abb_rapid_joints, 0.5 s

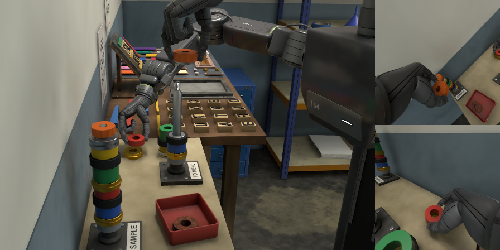R joints 105 66 -121 106 -91 22 -128, 551 -219 898, 0 59 -81, 100 0 0, 23, tips 12 14 105, 12 63 105, 6 36 58, -8 34 52, -17 33 47. L joints 136 35 -107 87 108 -71 30, 550 118 1194, 0 0 -100, -93 36 0, 20, tips 13 -16 105, 12 -60 105, 5 -37 53, -8 -36 47, -18 -35 42. Torso joints 645. Base. Camera 782 724 1346, -34 -86 -39, -93 36 3
T_ROB_R: MoveAbsJ [104.6,66.1,-120.9,106.3,-90.8,21.8,-127.8], vmax, fine, tool0;
T_ROB_R: g_MoveTo 23.1;
T_ROB_R: Set_thumb [12.1,13.9,104.5];
T_ROB_R: Set_index [12.1,63.0,105.3];
T_ROB_R: Set_middle [5.5,36.2,58.3];
T_ROB_R: Set_ring [-7.9,33.6,51.9];
T_ROB_R: Set_little [-17.3,33.0,47.3];
T_ROB_L: MoveAbsJ [135.7,35.4,-106.8,86.9,107.7,-70.5,29.8], vmax, fine, tool0;
T_ROB_L: g_MoveTo 20.3;
T_ROB_L: Set_thumb [13.1,-16.0,104.7];
T_ROB_L: Set_index [12.3,-60.4,105.3];
T_ROB_L: Set_middle [5.4,-37.4,53.0];
T_ROB_L: Set_ring [-8.2,-35.9,47.3];
T_ROB_L: Set_little [-18.3,-35.2,42.5];
Set_torso [644.6];
Set_base [0.0,0.0,0.0];

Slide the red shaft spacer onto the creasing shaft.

T_ROB_R: MoveAbsJ [120.1,67.5,-116.8,117.3,-90.8,37.4,-114.9], vmax, fine, tool0;
T_ROB_R: g_MoveTo 8.2;
T_ROB_R: Set_thumb [14.1,36.7,99.4];
T_ROB_R: Set_index [14.9,41.3,99.4];
T_ROB_R: Set_middle [5.5,36.2,54.0];
T_ROB_R: Set_ring [-7.8,33.4,48.5];
T_ROB_R: Set_little [-17.4,33.0,43.9];
T_ROB_L: MoveAbsJ [135.8,35.3,-106.7,86.5,107.9,-70.7,29.7], vmax, fine, tool0;
T_ROB_L: g_MoveTo 4.9;
T_ROB_L: Set_thumb [14.7,-38.2,99.3];
T_ROB_L: Set_index [15.3,-39.6,99.3];
T_ROB_L: Set_middle [5.4,-37.4,52.9];
T_ROB_L: Set_ring [-8.3,-35.1,48.1];
T_ROB_L: Set_little [-18.0,-35.3,42.3];
Set_torso [643.1];
Set_base [-0.2,0.0,0.0];
